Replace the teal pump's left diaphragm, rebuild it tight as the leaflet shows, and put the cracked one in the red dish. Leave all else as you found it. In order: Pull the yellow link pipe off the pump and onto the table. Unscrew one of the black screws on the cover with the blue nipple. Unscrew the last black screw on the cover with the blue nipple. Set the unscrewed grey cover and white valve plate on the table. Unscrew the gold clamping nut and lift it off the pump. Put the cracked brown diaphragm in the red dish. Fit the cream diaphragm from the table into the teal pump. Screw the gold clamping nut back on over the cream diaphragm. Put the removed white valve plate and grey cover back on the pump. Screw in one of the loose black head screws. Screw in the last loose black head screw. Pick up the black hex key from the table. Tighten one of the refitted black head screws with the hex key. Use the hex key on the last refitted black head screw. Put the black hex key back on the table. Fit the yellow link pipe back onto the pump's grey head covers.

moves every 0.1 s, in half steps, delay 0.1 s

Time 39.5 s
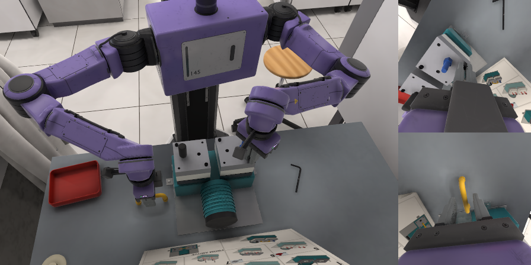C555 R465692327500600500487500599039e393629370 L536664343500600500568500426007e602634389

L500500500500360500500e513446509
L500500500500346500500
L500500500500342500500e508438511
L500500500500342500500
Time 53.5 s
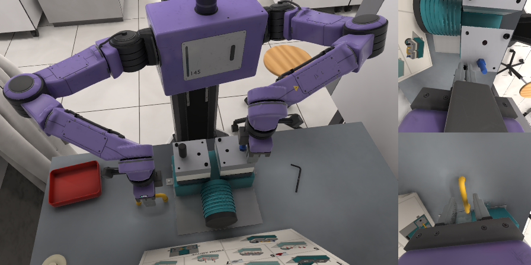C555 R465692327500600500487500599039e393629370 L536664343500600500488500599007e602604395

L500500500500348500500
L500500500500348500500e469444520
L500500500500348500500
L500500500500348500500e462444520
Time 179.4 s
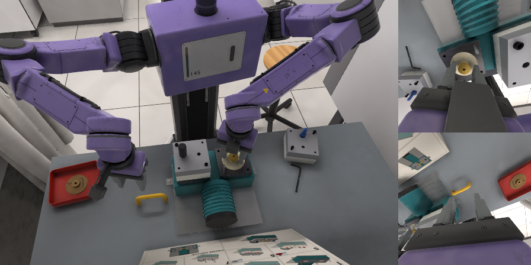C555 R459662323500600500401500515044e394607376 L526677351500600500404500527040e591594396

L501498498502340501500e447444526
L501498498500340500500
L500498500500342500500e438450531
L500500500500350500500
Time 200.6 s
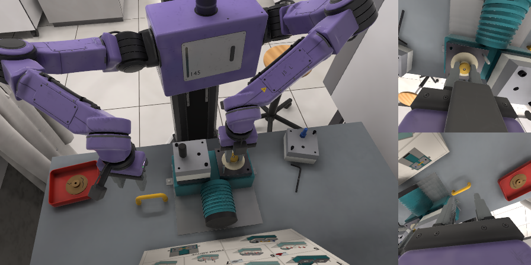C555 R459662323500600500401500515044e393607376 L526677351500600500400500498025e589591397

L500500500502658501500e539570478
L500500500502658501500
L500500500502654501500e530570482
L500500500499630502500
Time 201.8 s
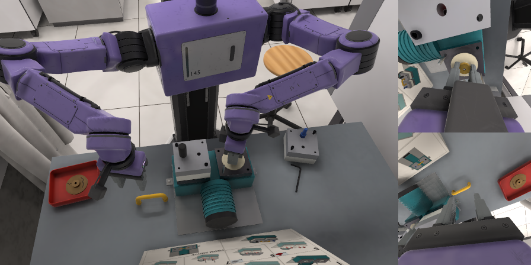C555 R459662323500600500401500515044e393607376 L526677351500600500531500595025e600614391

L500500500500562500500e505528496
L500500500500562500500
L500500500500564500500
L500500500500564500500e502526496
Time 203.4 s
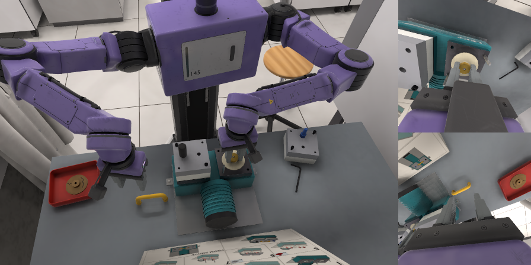C555 R459662323500600500401500515044e393607376 L526677351500600500598500520025e601626389

R504490502 L500500500500496500515
R512480507500500500460 L500498500
R536466517499500497460 L500492500
R561458530498500495460 L502484501500498500500
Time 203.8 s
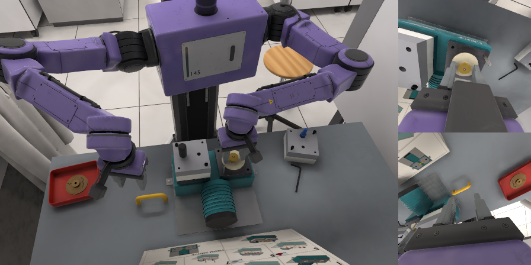C555 R459661323500600500401500515042e394606376 L526677351500600500598500521040e601626389

R590454544499500493489 L507466504500492500500e506482506
R609454554498500490500 L518452505501482503460
R618456559498500490500 L544446512502456505500
R624458562499500488500 L574450519502428508500
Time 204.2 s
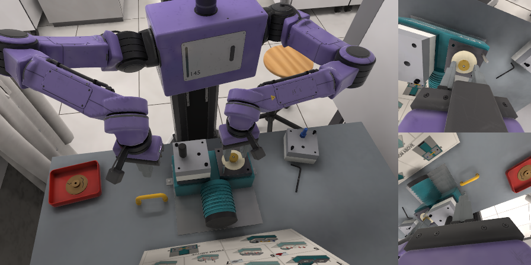C555 R471654329503600499401503515000e399599374 L527673351500600500597500525038e601623390

R627464563499500488500e564446482 L600472529506400510500e592466574
R628472566499500488500e569450480 L618492534510380512500e603482591
R628490566499500488500e573456478 L628512537513370514500e604494606
R626506565499500488500e578462478 L632520537516366513500e599500616
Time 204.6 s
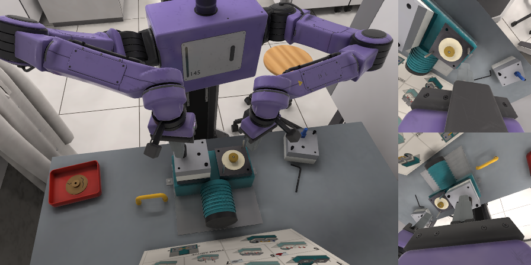C555 R491648339509600498402509515000e409590372 L540667355494600501574504567000e614617400

R626524565499500488500 L634526538518366512500e589506622
R624534564498500487500 L634526538521364511500e576510625
R625540563498500487500 L634526538524364510500e565514625
R625544563500500487500 L634526538528366511500e554520624
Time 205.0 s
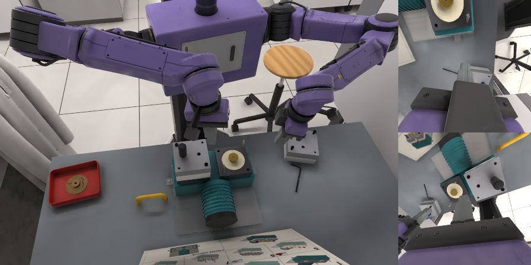C555 R512650350514599497402514515000e423583368 L562670361485599502508500600000e629618419

R625544563500500487500 L634526538531366510500e542524617
R624546562499500488500 L634528538533368511500
R621550562498500487500 L632530537536370510500
R619556561498500487500 L626532536536376508500
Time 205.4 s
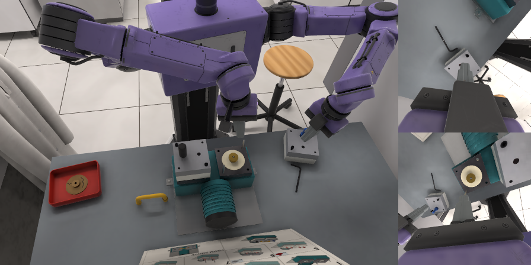C555 R532657360520598497403520515000e440580365 L584674367477597503438483577000e637621439

R614564559498500487500 L604528531533398506500
R609572554499500488500 L578524524525424504500
R606578552499500488500e617524506 L545514513517454502500
R599576548499500488500e611530509
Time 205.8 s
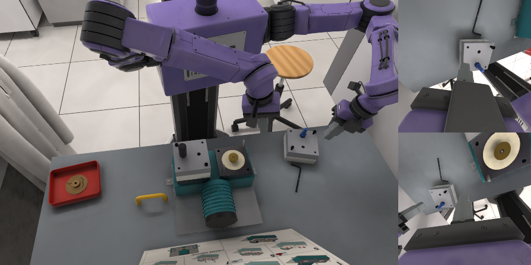C555 R551667369525597496404525515000e460580366 L602679372470595504407470523000e639625451

R582564542 L506502501
R562548533499500493500
R537528520
hold
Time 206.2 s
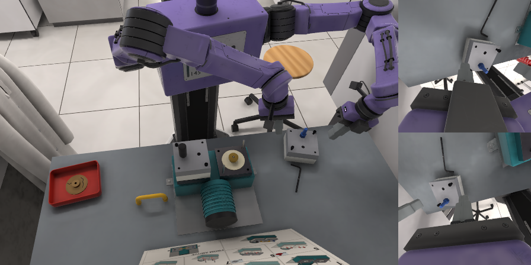C555 R565678376529596495406529515000e476585368 L604680373469595505406469512000e639625452

hold
hold
L500500500
hold
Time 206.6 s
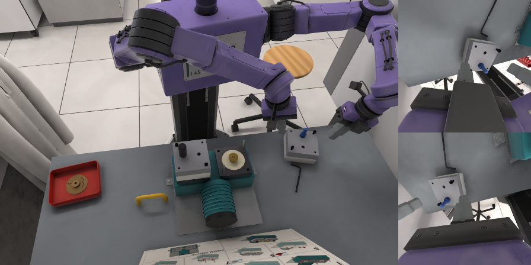C555 R567680377530595495406530515000e479585369 L604680373469595505406469513000e639625452

hold
Re495510488
Re488530467
Re484550449
Re480566440
Re480574440
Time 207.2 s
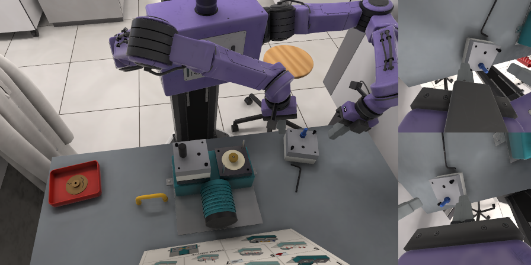C555 R567680378530595495406530515000e477589364 L604680373469595505406469513000e639625452

Re482576445
Re488560459
hold
hold
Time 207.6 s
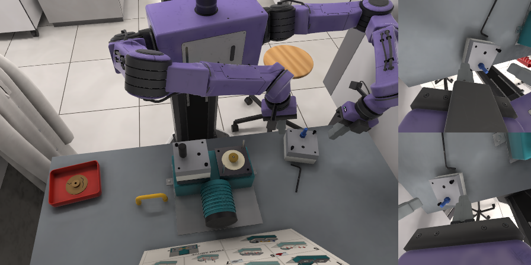C555 R567680377530595495406530515000e475601355 L604680373469595505406469513000e639625452

hold
R500500500
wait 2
R500506500 L498506499
R503516499 L496516498497502501500
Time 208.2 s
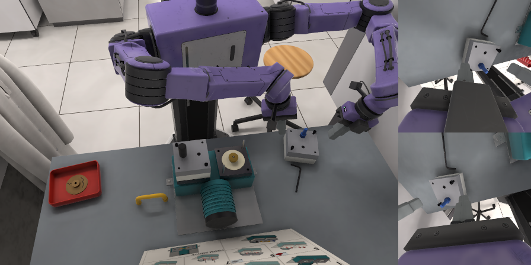C555 R567680377530595495406530515000e474602354 L604680373469595505406469513000e639625452

R507532499 L493532496
R513548498 L489548494498504499500
R514560499 L488558493
R514566499e524538497 L486564497e500516487
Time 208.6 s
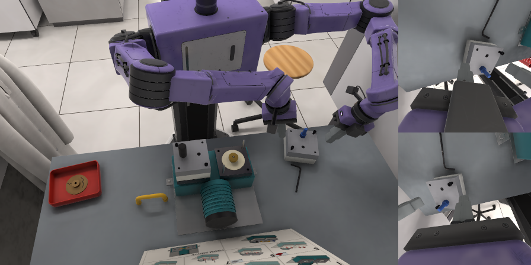C555 R568685377530595495406530515000e476604354 L603685372469595504406469514000e639626452

R512566499 L488564498
R508564498 L490564502
R508558498 L492558502
R510550498 L489550503
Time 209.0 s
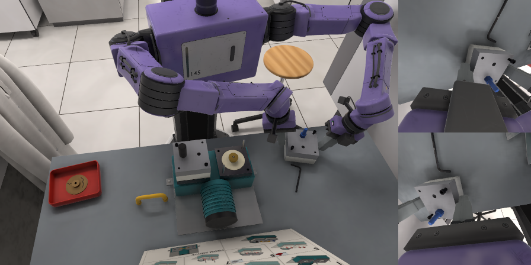C555 R570696377530595495406530515000e480610354 L601696372470595505406469515000e639628449

R514534499 L485534503
R518520496 L480520503
R520508497 L480508503
R520504497499500497500 L478506504
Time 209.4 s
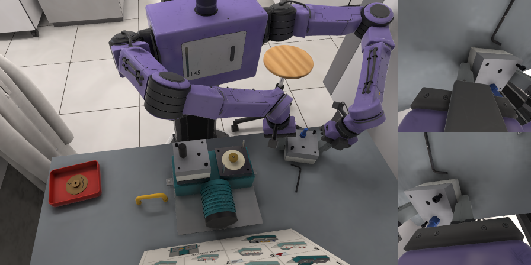C555 R572701377530595495406530515000e483614355 L600701372471595504406470515000e639629448

R521504495
L478506504
hold
hold
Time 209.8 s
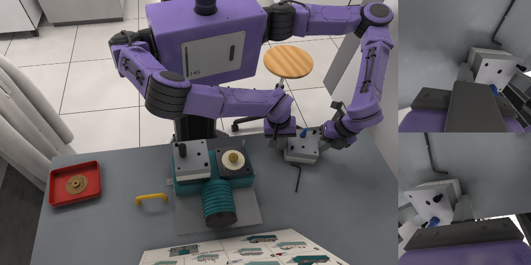C555 R572701377529596495405529515000e484614355 L600701372473596504405473515000e639629448

R521500495 L478500504
R521492495e503506499 L478494504
R520472497e498498499 L478474504
R520448497 L478450504
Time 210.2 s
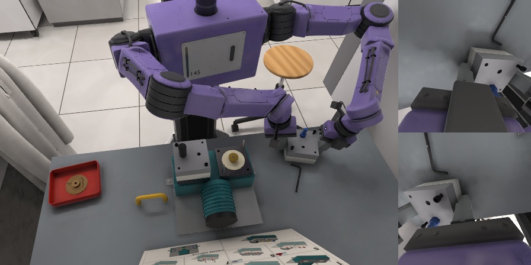C555 R572701377528596496405528515000e484614355 L600701372473596504405473515000e639629448

R520416497 L477420506
R517394498 L474400506
R518380496e477452506 L474390506
R516378495e475456505 L475388505502502510500
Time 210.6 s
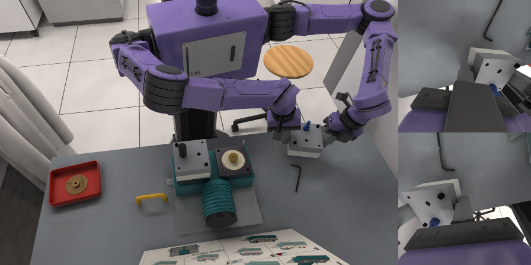C555 R572690377527596495405527515000e483610355 L600689372474596504405473515000e639627450

R512382495500504491500e472456505 L469392499502506510500
R503390495500510491500e469454506 L460400494502512510500
R486406492500518491500 L441414487500520509500e493470462
R473420490499528488500 L425426478500530509500e488468442
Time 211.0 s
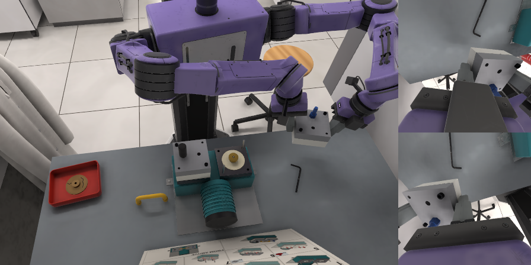C555 R571673377526596494405527518000e479602357 L599672371474596506405473518000e638622449

R462432486499536488500 L414438470500536509500e482464427
R458438485498540490500 L405444465502540510500e476464417
R453446482498542490500 L399454464502542510500
R451456481498544492500 L396464465502546510500
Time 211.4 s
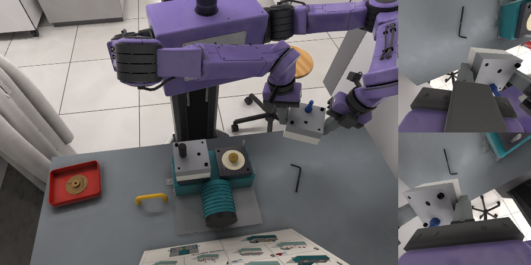C555 R563664375525596489410527535000e471593359 L589663365475596510410473535000e636616439

R448470479496546491500 L392476465502548508500
R447480476496548491500 L387488465502550508500
R445488475495550493500 L385496466505550507500e445488400
R444490473495552493500 L382498466505550507500e437494398
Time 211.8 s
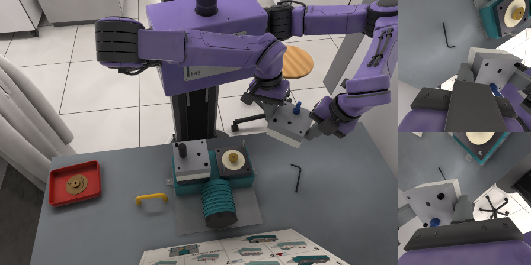C555 R552661374522596484422527557000e463585362 L575659358478596516422473557000e629611424

R444492470494552494500 L383500469505552507500e430498401
R445492468492552494500 L382500471505552507500e425498408
R445492466491552495500 L383502474506552506500e417500410
R445492464491552495500 L382502475506552506500e409502415
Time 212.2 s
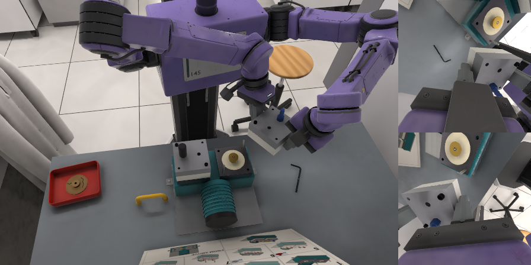C555 R542661372517596479441527576000e456579366 L559659350483596522441473576000e619610408

R446494462491550495500 L382502478507552504500e404506421
R445494459490550497500 L384504479507552504500
R449498459490548497500 L389508484507548504500
R452504458489544499500e481480524 L397512488507544504500
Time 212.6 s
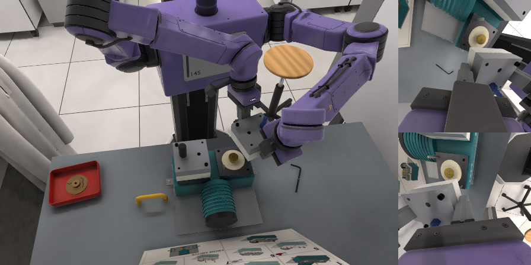C555 R532661369510596476464526590000e451575371 L543660343490596526464473589000e604610395

R460510460489538499500 L412520494507538504500
R470514463489530499500 L429524501507532504500
R480514469489522499500 L448524508508522502500
R489510474489514499500 L466520513508514502500
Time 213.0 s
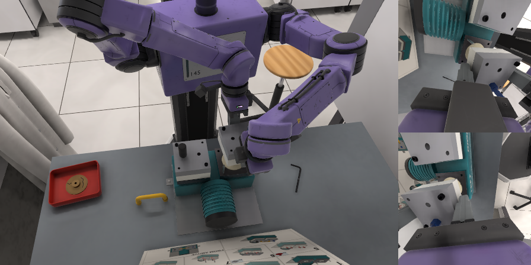C555 R525665366505597474483526595000e448573373 L531663338495596527483473595000e590612387

hold
L487506520
hold
L490502522
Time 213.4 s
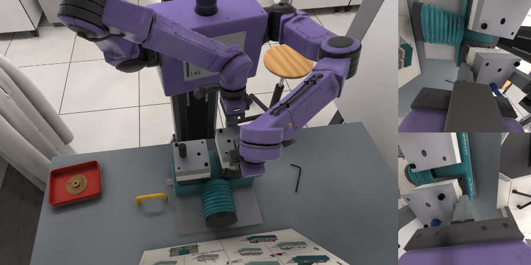C555 R524667365504596474486526596000e448573373 L528665338496596527486473595000e587614385

hold
R502490479
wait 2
R502490479489504499500 L490500522508504502500
R501490478489506499500 L489502521508506502500
R502494476 L487504520509508500500
R503496477489506499500 L487508520509508500500e491510495
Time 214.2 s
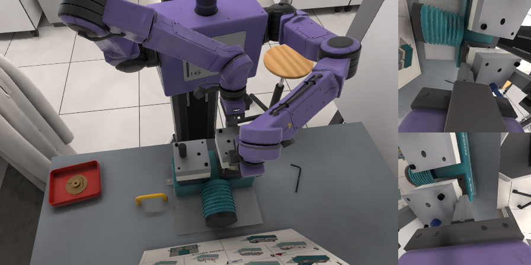C555 R524667365504597474488526596000e449573374 L528665338496596527487473595000e587614385

R503498477 L489510521e496514495
R502498479 L490512522
L492510523
hold
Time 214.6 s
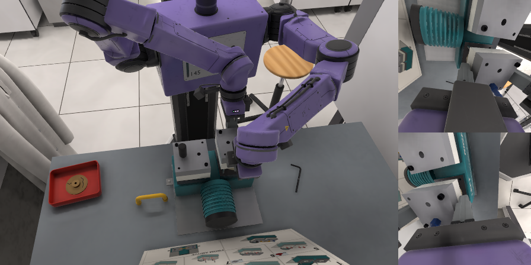C555 R524668365503597474490526596000e449573374 L528667337497596527489473596000e586615385

L493504521
hold
hold
hold
R501498478 L490504522
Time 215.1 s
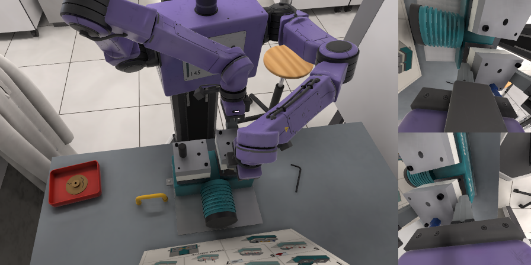C555 R524668365503597474490526596000e450573374 L528667337497596527489473596000e586616385

R501504478 L490510522
R502514479 L492522523
R502520479 L493530521
R502526479e519506494 L493534521
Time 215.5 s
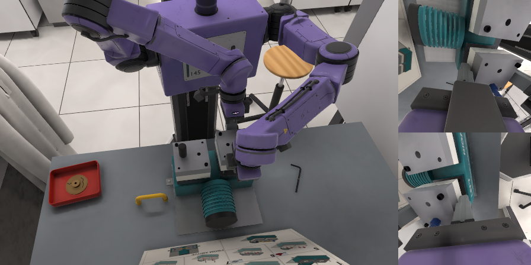C555 R524670365504596474489526596000e450573373 L528669337497596527489473596000e586617384

R501526478e519506494 L493534521
R501522478 L492530523
R501516478 L490524522
R502510479 L492516523
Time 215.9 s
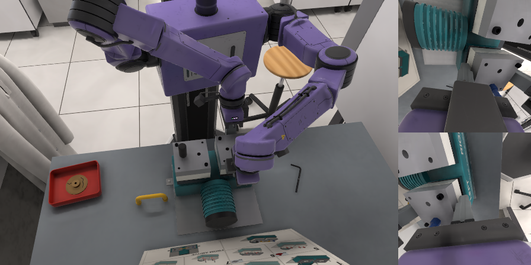C555 R524675365504596474489526596000e453574372 L528675337497596527489473596000e587620384

R502504479 L492510523
hold
hold
hold
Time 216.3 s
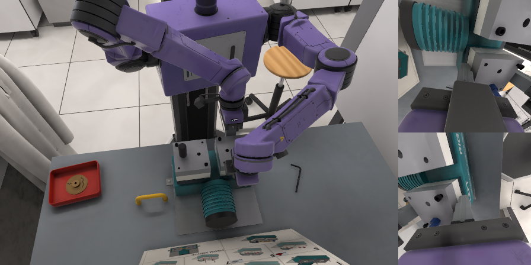C555 R524677365504596474490527596000e454575371 L528676337497596527489473596000e587621384

R501496480 L493502517
R500496487 L493502512
R498496495 L495500504
R498494504 L496498495
R496482512 L497486489
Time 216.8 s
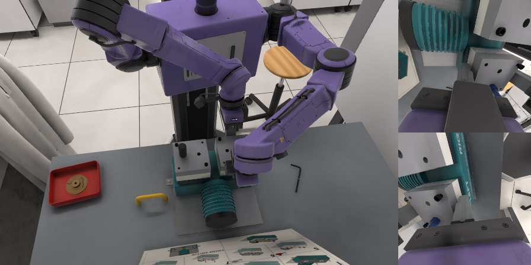C555 R524677365504596473490528596000e455574372 L527677337497596528489472595000e586621384

R495464518 L498468483
R495444522 L501444480e478478499
R496430520 L503428481e478470502
R499432515 L503430486
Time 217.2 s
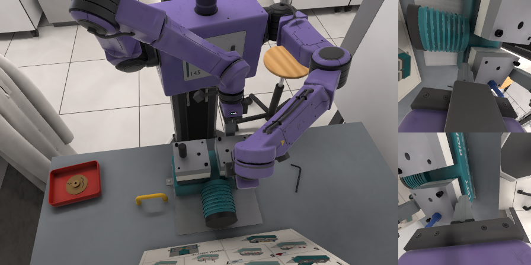C555 R523672367504595470490530595000e453572375 L527673335497595531490469595000e582619383

R499442511 L503444490
R499456506501494503500 L506458494498498499500
R498464499502484505519e477506492 L515468492496496498500
R496470495502458513500e472520471 L545474488493486496500
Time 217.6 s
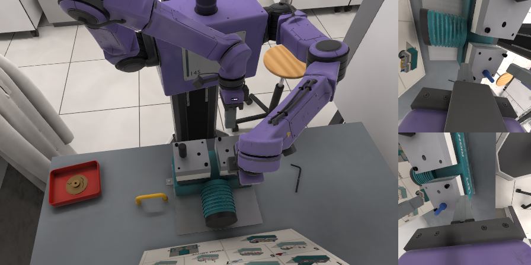C555 R523662370504595470489531595000e448569379 L528663333497595530490469595000e580614383

R494474490505430521500e467536451 L577482482490476493500
R491478486507400529500e465550438 L609492474485466490500
R489484483509382534500e465562429 L631500468483460489500
R487486482509370534500e467570430 L641504465482456488500
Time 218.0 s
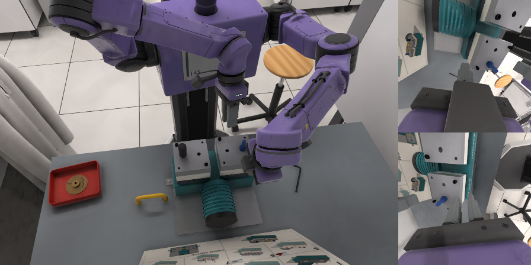C555 R522658368504596473456526586019e443574372 L538659331497597525478475594000e587612386

R487488482510366532500e471572435 L646506465481454490500
R487490482511364531500e473572440 L647506467481454490500
R487490482511362526500e478572448 L647506467480454491500
R486490484512362524500e480570453 L645506466481454492500
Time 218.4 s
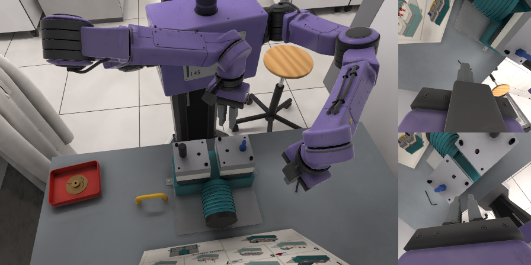C555 R520655365503598481406509534019e438585361 L561660325498599514454487588000e600611392

R485488481511360522500e481570458 L641506466480456494500
R485488481511360517500e484570462 L617506472484464496500
R487488482512360516500e487568466 L588504479488472498500
R486490484512362511500e491566470 L551502489492484498500
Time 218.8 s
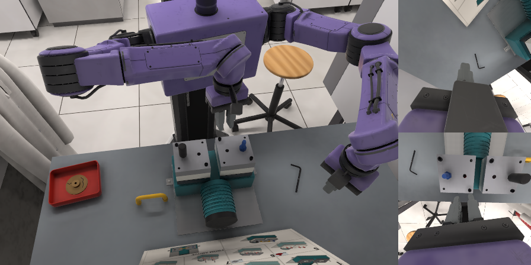C555 R518653363502599490410497457019e434597354 L584661320499600503433497574000e610613398

R486490484513368509500e494562474
R487492486511390506500
R492494489508416502500
R495496493504448500500
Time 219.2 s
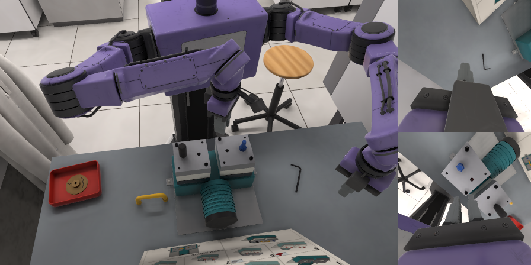C555 R516652360501600498462498407019e433607349 L590662318500600500428500570000e612613399

R497498496502474501500
L500498500
hold
hold
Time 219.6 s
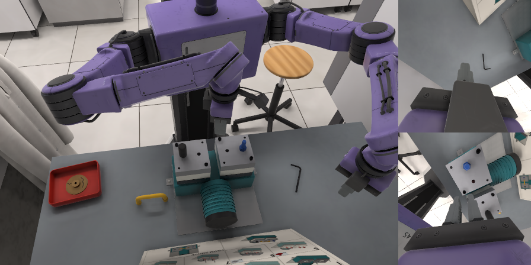C555 R515651359501600500484500401019e433610348 L590662318500600499428500570000e612613399

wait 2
R502506501
R501516503
R501528503
R500538500
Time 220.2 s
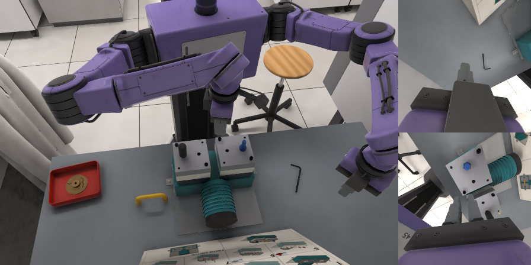C555 R515652359500600500484500401019e433610348 L590661318500600499428500570000e612613399

R500542500
R500542500
R500538500
R500534500
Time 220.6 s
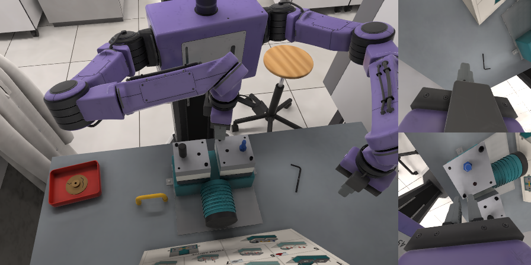C555 R515659359500600500484500401019e433614347 L590661318500600499428500570000e612613399

R500526500e498524495
R500518500
R500510500
hold
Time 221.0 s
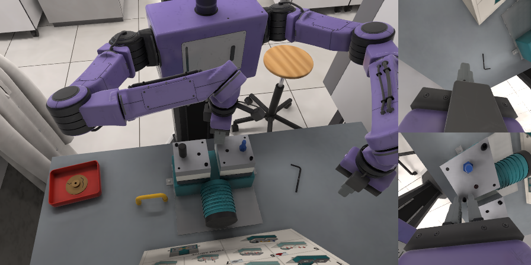C555 R515663359500600500484500401019e433617347 L590662318500600499428500570000e612613399

hold
hold
R499500502500500500481
hold
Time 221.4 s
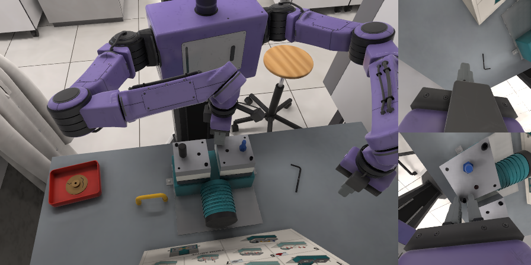C555 R515664359500600500484500401019e433618346 L590661318500600499428500570000e612613399

hold
hold
hold
hold
